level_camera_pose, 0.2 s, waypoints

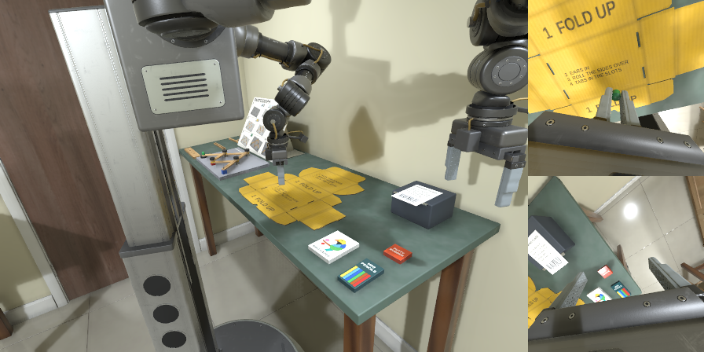R 381 261 487, 0 100 0, 13 0 -99, 110. L 22 378 866, 0 100 0, -2 0 -100, 15. Base. Camera 1261, -4 38 92, 100 10 0
R595565372500600500513500401110 L506594467500600500498500400015 B500500500

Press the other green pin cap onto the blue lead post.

L502595481500600500499500400000
